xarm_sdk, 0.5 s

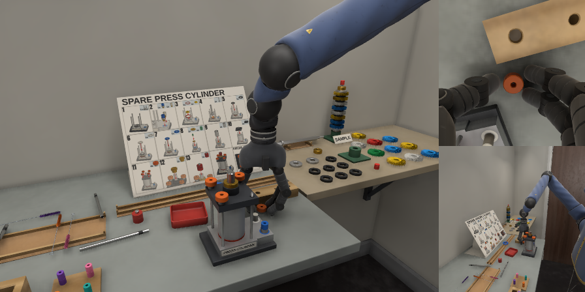R 595 -26 824, 0 0 -100, -37 -93 0, 27, tips 0 -26 177, 15 24 178, -15 24 178. Base. Camera 56 308 1234, 86 -36 -36, -39 -92 -2
arm.set_servo_cartesian([595.3, -26.2, 824.0, 179.8, 0.1, -21.8])
arm.set_gripper_position(153)
arm.move_thumb(0.0, -26.0, 176.8)
arm.move_index(15.2, 24.0, 177.6)
arm.move_middle(-15.2, 24.0, 177.7)
base.move(0.0, 0.0, 0.0)

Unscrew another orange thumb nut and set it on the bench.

arm.set_servo_cartesian([596.1, -26.5, 839.9, 179.9, 0.1, -21.8])
arm.set_gripper_position(154)
arm.move_thumb(0.0, -25.9, 176.9)
arm.move_index(15.2, 23.7, 177.5)
arm.move_middle(-15.2, 24.2, 177.7)
base.move(0.1, 0.0, 0.0)
